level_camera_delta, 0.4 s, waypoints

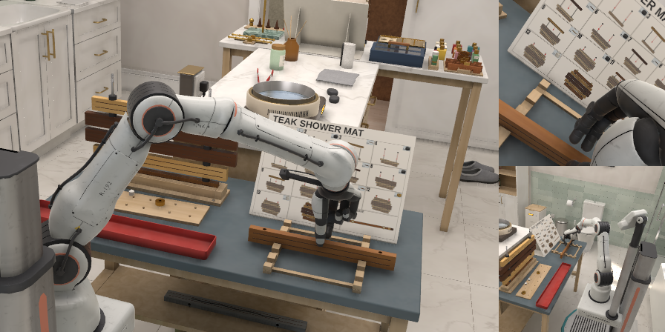R 243 787 1363, 0 100 0, 27 0 96, 22, tips 21 45 176, 34 88 178, 9 88 177, -14 57 94, -31 56 85. Base. Camera 856, 3 41 91, 100 -7 0

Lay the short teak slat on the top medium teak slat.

R500521501500500500499t500500500i500500500m500500500r499500500l500500500 B500500500
